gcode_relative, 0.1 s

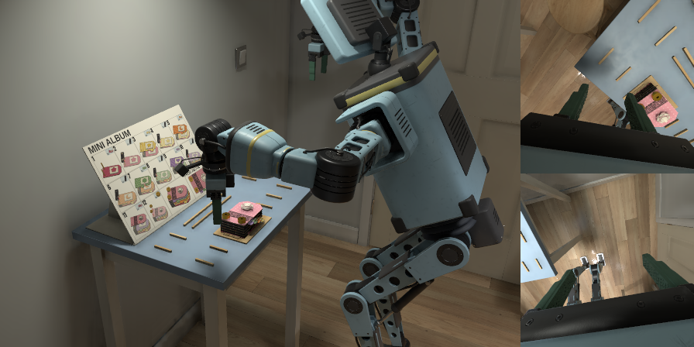R 439 -305 286, 0 0 -100, 0 -100 0, 110. L 364 572 146, 0 0 -100, 51 -86 0, 60. Base. Camera -253 1552 813, 41 -80 -44, -89 -45 0

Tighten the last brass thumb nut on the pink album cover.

T2 G91 G1 X0.0 Y0.7 Z-0.2
